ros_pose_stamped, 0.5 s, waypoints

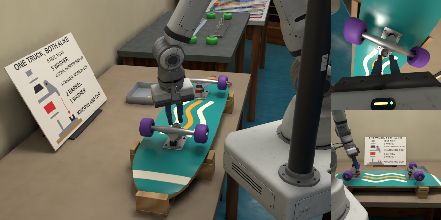R 303 276 963, 20 -16 -97, 23 97 -11, 18. Base. Camera -651 718 1489, 83 -36 -43, -41 -91 -3
pose: {position: {x: 0.3029, y: 0.2759, z: 0.9635}, orientation: {x: 0.108, y: 0.986, z: -0.069, w: 0.108}}
gripper: {position: 0.0180}
base: {forward: 0.0000, left: 0.0000, turn_left: 0.000}

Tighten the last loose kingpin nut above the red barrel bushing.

pose: {position: {x: 0.3031, y: 0.2776, z: 0.9517}, orientation: {x: -0.172, y: 0.976, z: -0.099, w: 0.084}}
base: {forward: 0.0001, left: 0.0000, turn_left: 0.000}
